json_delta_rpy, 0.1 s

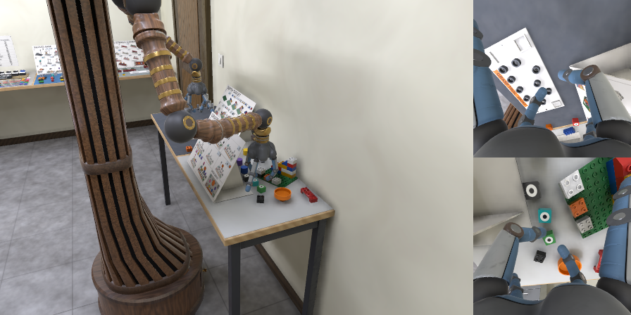R 519 -314 71, 4 4 -100, 64 -77 0, 40, tips 0 -30 178, 141 0 162, 1 30 179, -142 0 161. L 483 552 119, 0 0 -100, 92 38 0, 40, tips 0 30 179, 146 0 157, 0 -30 178, -146 0 157. Base. Camera -114 -1546 864, 34 82 -45, 92 -38 0

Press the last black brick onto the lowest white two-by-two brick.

{"right": {"position": {"x": -3.7, "y": -8.5, "z": -1.5}, "rotation": {"roll": 0.3, "pitch": -0.3, "yaw": -6.4}}}
